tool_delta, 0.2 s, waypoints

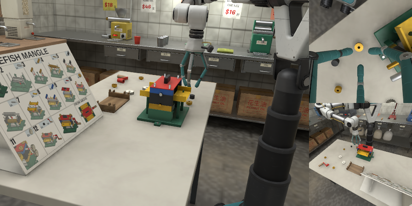R 178 319 1155, 0 100 0, -98 0 -18, 39, tips 0 -26 199, 23 13 200, -22 13 200. Base. Camera 413, 2 34 94, 100 -6 0

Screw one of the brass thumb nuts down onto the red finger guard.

R497496535500500498501t500500500i500500500m500500500 B500500500
